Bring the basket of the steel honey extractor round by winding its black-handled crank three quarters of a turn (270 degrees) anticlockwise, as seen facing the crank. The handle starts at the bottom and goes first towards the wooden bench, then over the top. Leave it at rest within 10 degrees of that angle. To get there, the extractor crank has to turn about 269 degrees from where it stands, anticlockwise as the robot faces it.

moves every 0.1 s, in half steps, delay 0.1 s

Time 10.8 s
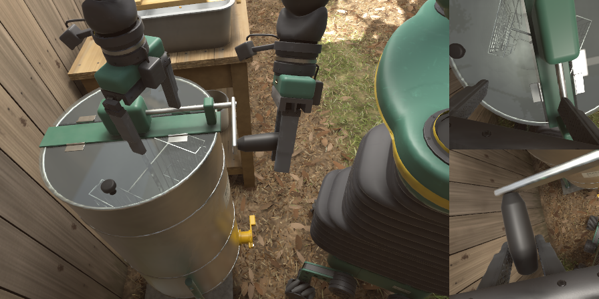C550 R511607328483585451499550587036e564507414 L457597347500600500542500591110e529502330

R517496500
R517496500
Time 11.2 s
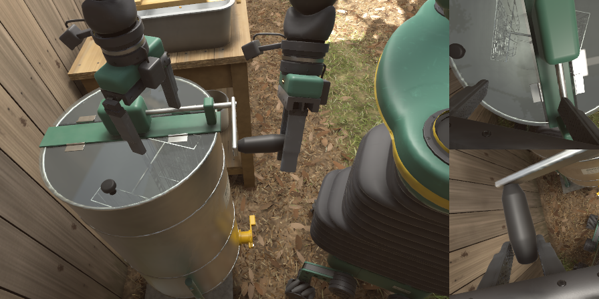C550 R514607328483585451499550587037e566506414 L457597347500600500542500591110e529502330

hold
hold
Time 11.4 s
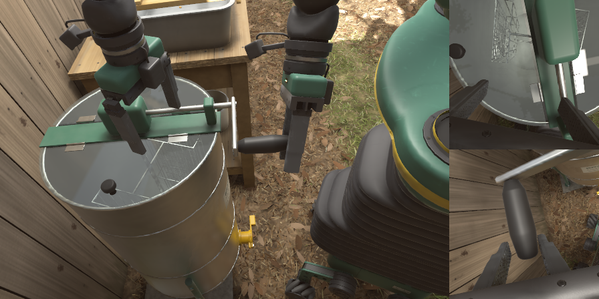C550 R514606328483585451499550587043e566505414 L457597347500600500542500591110e529502330

hold
hold
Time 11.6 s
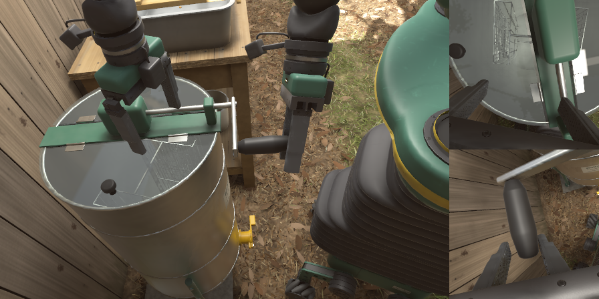C550 R514606328483585451499550587043e566505414 L457597347500600500542500591110e529502330

hold
hold
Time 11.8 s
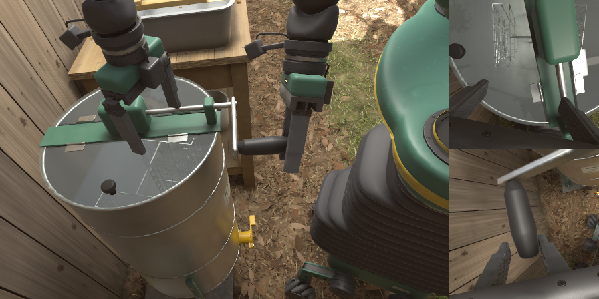C550 R514606328483585451499550587043e566505414 L457597347500600500542500591110e529502330

R503498503
hold
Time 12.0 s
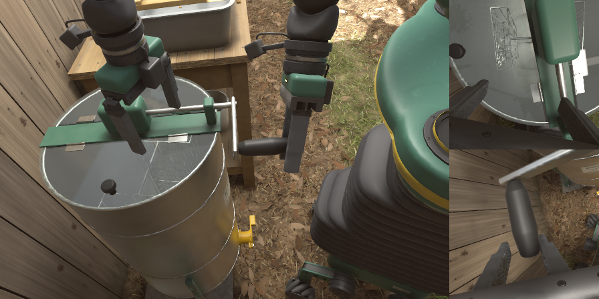C550 R514606328483585451499550587044e566505414 L457597347500600500542500591110e529502330

hold
hold
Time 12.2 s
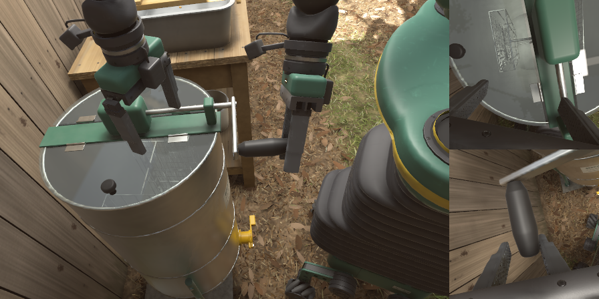C550 R514607328483585451499550587044e566505414 L457597347500600500542500591110e529502330

R503496500499500501506
hold
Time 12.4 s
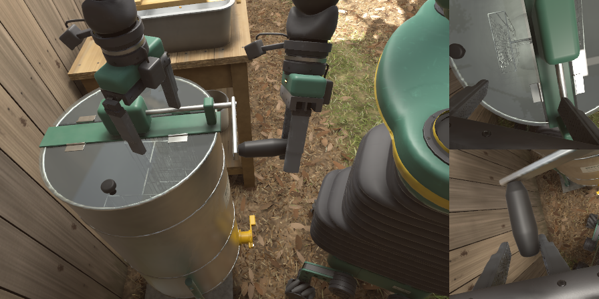C550 R514607328483585451499550587045e566505414 L457597347500600500542500591110e529502330

hold
hold
hold
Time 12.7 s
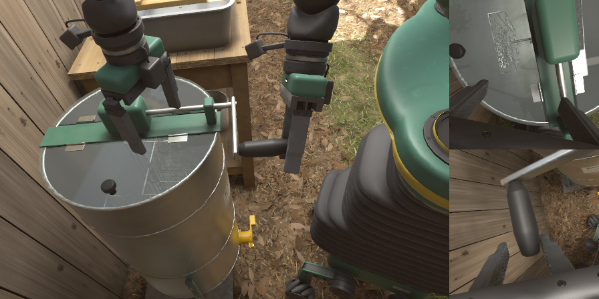C550 R514607328483585450499550586050e566505414 L457597347500600500542500591110e529502330

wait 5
R509492506500500500518
R516482510500500500525
R527460515
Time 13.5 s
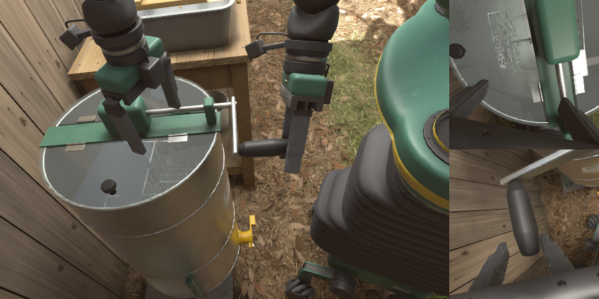C550 R515606328483585450499550586050e567505414 L457597347500600500542500591110e529502330

R537440519500500500517
R538430521
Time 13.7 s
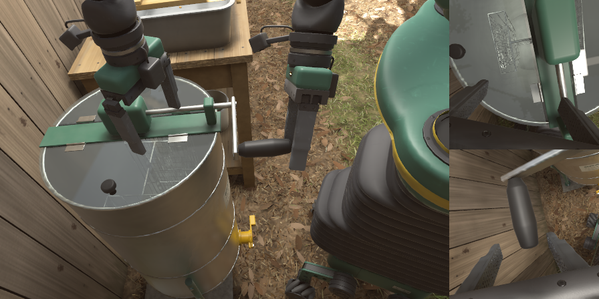C550 R517603330483585450499550586075e570502416 L457597347500600500542500591110e529502330

R533430521
R520446514
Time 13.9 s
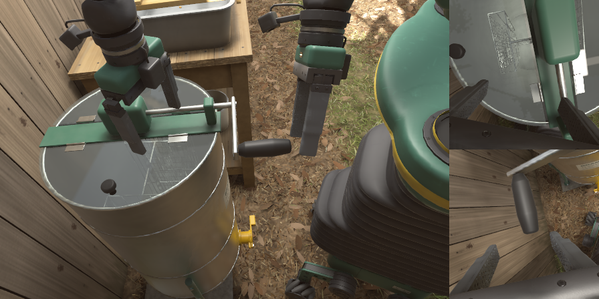C550 R521596332482585451499550587081e576498418 L457597347500600500542500591110e529502330

R513466507e513494515
Re500502511
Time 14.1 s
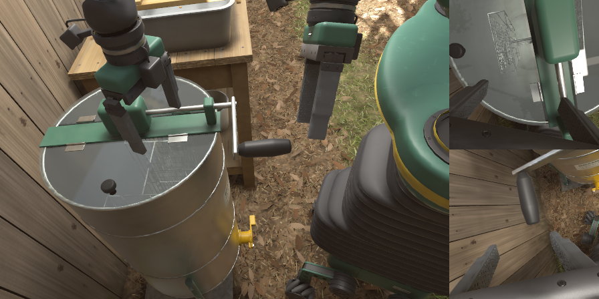C550 R523590334482585451499550587081e580495420 L457597347500600500542500591110e529502330

R501492501500498500503
hold
